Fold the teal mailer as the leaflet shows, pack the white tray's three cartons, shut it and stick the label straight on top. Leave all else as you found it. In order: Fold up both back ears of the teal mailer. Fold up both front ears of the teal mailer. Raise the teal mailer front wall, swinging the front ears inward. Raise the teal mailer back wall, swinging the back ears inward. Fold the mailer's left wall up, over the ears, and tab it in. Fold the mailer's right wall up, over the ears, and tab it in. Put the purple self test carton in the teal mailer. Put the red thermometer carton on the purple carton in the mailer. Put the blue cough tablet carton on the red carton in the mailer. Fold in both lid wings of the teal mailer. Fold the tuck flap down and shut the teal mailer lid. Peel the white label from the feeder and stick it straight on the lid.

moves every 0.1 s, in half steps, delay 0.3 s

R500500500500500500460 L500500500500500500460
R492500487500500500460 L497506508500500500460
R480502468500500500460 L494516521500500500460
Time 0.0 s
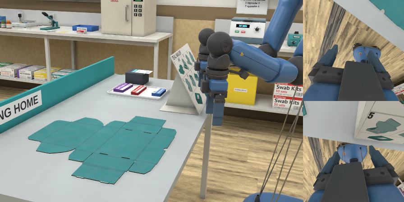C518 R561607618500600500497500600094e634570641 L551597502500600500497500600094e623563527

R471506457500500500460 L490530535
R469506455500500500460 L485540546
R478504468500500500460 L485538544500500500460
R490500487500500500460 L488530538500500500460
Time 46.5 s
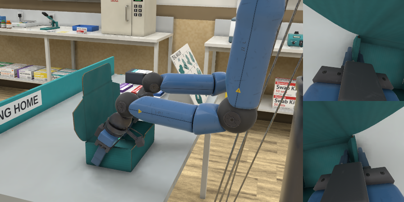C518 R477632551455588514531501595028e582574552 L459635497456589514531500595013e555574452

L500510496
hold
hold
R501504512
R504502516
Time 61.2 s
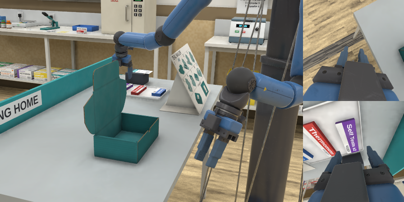C518 R463619719502595532407490535080e518551644 L537609451462589475445500583034e622575512

R504536500496500502500
R504544500496500502500
R502546500496500500500
R502542500
R502534500
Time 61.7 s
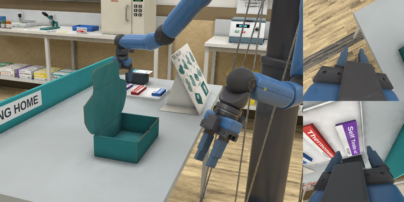C518 R463624719501595530407490535080e517550645 L537609451462589475445500583034e622575512

R502522500
R500510500
R500504500
hold
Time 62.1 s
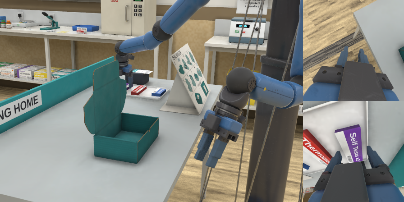C518 R464633719501596529407491535080e514546649 L537609451462589475445500583034e622575512

R500500500
R500500500500500500496
hold
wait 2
R502500500500500500496
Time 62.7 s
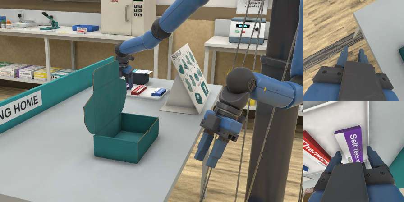C518 R464634719501596529407491535080e513544650 L537609451462589475445500583034e622575512

hold
R500498500500500500496
hold
R500500500500500500496
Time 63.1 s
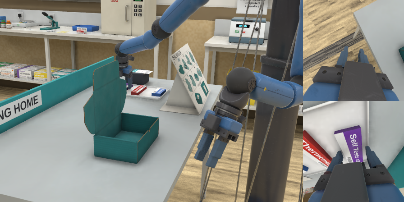C518 R464634719501596529407491535072e513544650 L537609451462589475445500583034e622575512

hold
R500500500500500500496
hold
R500498500500500500496
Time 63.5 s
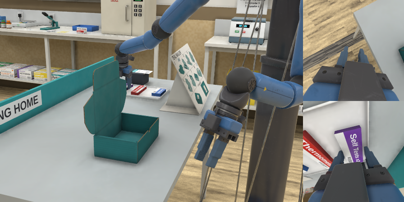C518 R464634719501596529407491535064e513544650 L537609451462589475445500583034e622575512

hold
R500500500500500500496
hold
R500498500500500500496
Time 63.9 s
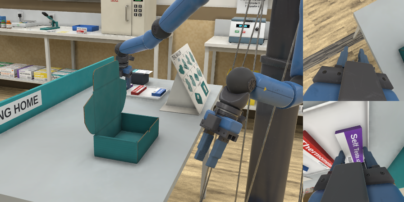C518 R464634719501596529407491535058e513544650 L537609451462589475445500583034e622575512

hold
R502500498500500500505
hold
hold
